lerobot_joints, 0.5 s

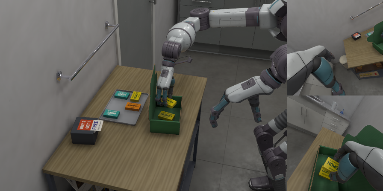R joints 106 30 -82 98 77 -56 10, 732 85 120, -6 3 -100, 52 85 -1, 44, tips 21 25 153, 30 90 155, 6 89 154. L joints 40 78 31 108 81 -97 11, 556 611 426, 0 0 -100, -100 0 0, 119, tips 21 14 152, 30 -130 154, 6 -130 154. Torso joints 421. Base. Camera 862 1434 1128, -1 -81 -59, -100 3 -2
{"right_j1.pos": 105.5, "right_j2.pos": 30.5, "right_j3.pos": -82.5, "right_j4.pos": 98.2, "right_j5.pos": 76.8, "right_j6.pos": -55.6, "right_j7.pos": 10.2, "right_grip.pos": 37, "right_thumb_x.pos": 21.4, "right_thumb_y.pos": 25.2, "right_thumb_z.pos": 153.0, "right_index_x.pos": 30.4, "right_index_y.pos": 89.5, "right_index_z.pos": 154.9, "right_middle_x.pos": 5.8, "right_middle_y.pos": 88.7, "right_middle_z.pos": 154.1, "left_j1.pos": 39.7, "left_j2.pos": 77.7, "left_j3.pos": 30.6, "left_j4.pos": 107.6, "left_j5.pos": 80.8, "left_j6.pos": -97.4, "left_j7.pos": 11.2, "left_grip.pos": 100, "left_thumb_x.pos": 21.4, "left_thumb_y.pos": 13.5, "left_thumb_z.pos": 151.9, "left_index_x.pos": 29.9, "left_index_y.pos": -129.6, "left_index_z.pos": 153.6, "left_middle_x.pos": 5.8, "left_middle_y.pos": -130.1, "left_middle_z.pos": 154.5, "t1.pos": 420.8, "forward.pos": 0.0, "left.pos": 0.0, "turn_left.pos": 0.0}

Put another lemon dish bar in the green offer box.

{"right_j1.pos": 101.9, "right_j2.pos": 29.6, "right_j3.pos": -84.7, "right_j4.pos": 95.5, "right_j5.pos": 74.0, "right_j6.pos": -51.7, "right_j7.pos": 9.3, "right_grip.pos": 24, "right_thumb_x.pos": 22.5, "right_thumb_y.pos": 35.0, "right_thumb_z.pos": 151.7, "right_index_x.pos": 30.0, "right_index_y.pos": 82.8, "right_index_z.pos": 153.3, "right_middle_x.pos": 5.8, "right_middle_y.pos": 86.0, "right_middle_z.pos": 153.3, "left_j1.pos": 39.8, "left_j2.pos": 77.7, "left_j3.pos": 30.7, "left_j4.pos": 107.6, "left_j5.pos": 80.8, "left_j6.pos": -97.5, "left_j7.pos": 11.2, "left_grip.pos": 100, "left_thumb_x.pos": 21.4, "left_thumb_y.pos": 13.5, "left_thumb_z.pos": 151.9, "left_index_x.pos": 29.9, "left_index_y.pos": -129.6, "left_index_z.pos": 153.6, "left_middle_x.pos": 5.8, "left_middle_y.pos": -130.1, "left_middle_z.pos": 154.5, "t1.pos": 420.5, "forward.pos": 0.0, "left.pos": 0.1, "turn_left.pos": 0.0}
